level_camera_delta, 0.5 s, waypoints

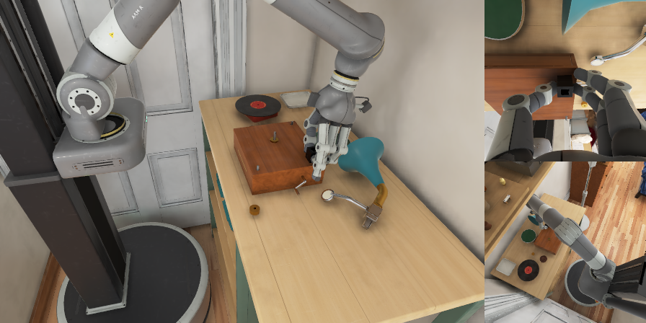R 187 451 615, -22 97 -9, 20 -4 -98, 21, tips 0 -24 175, 30 24 178, 0 21 178, -30 94 177. Base. Camera 550, 0 62 78, 100 -1 0

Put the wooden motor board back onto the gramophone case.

R500501500500500500508t500495500i500505500m500505500r500500500 B500500500
